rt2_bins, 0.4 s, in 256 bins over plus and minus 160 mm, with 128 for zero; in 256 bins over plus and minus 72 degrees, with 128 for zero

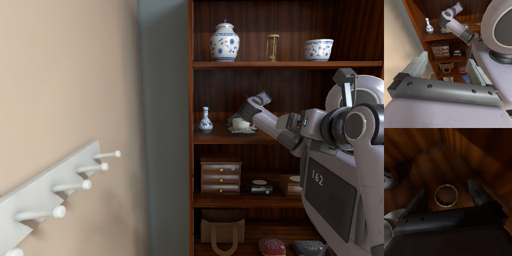R 307 -673 45, 72 -37 -59, -43 -90 3, 94. L 279 99 160, 0 -97 -24, -96 7 -27, 94. Camera 522 593 275, 1 -98 -22, -100 -1 0

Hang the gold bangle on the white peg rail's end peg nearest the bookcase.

0 134 132 123 129 128 128 0 128 128 128 128 128 128 0
